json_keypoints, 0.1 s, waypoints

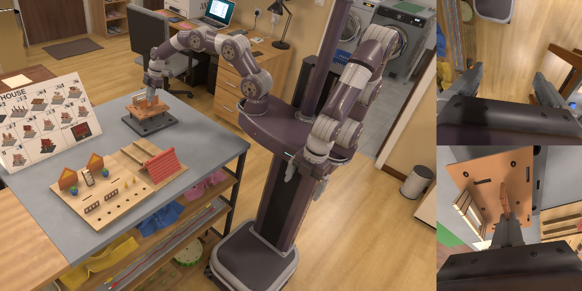R 199 -693 133, 27 0 -96, 4 100 1, 4. L 302 203 298, 1 0 -100, 0 100 0, 94. Base. Camera 1065 445 1013, -62 -48 -63, -68 73 11
{"right": {"points": [166.6, -692.4, 249.0, 198.1, -704.9, 133.3, 199.2, -680.7, 133.5]}, "left": {"points": [300.9, 203.7, 418.1, 301.6, 260.2, 297.8, 301.5, 146.2, 298.3]}, "base": [0.0, 0.0, 0.000]}

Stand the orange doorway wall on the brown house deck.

{"right": {"points": [166.4, -692.0, 242.9, 198.0, -702.5, 127.1, 198.8, -682.5, 127.3]}, "left": {"points": [302.2, 203.3, 417.9, 302.2, 260.2, 297.9, 302.1, 146.2, 297.9]}, "base": [0.3, 0.0, 0.000]}
